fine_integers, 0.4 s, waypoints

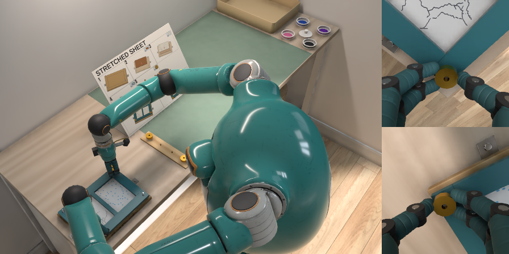R 490 -114 847, 0 0 -100, -50 87 0, 18, tips 0 -21 145, 12 14 147, -12 14 147. L 486 162 847, 1 2 -100, -100 -8 -1, 18, tips 0 21 145, 12 -15 146, -12 -13 146. Base. Camera 102 682 1990, 8 -66 -74, -100 -10 -2
48969,-11359,84662,-8050,30348,-22,1783,0,-2080,14543,1152,1427,14653,-1151,1400,14665,48624,16153,84670,-23003,21152,123,1815,0,2104,14549,1152,-1531,14617,-1152,-1311,14635,0,0,0

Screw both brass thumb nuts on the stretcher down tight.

48911,-11469,84554,2358,31300,-14,1977,0,-2269,14546,1152,1613,14655,-1152,1579,14672,48700,16001,84664,-14806,27543,100,2002,0,2293,14549,1152,-1690,14608,-1151,-1463,14635,-16,-14,0
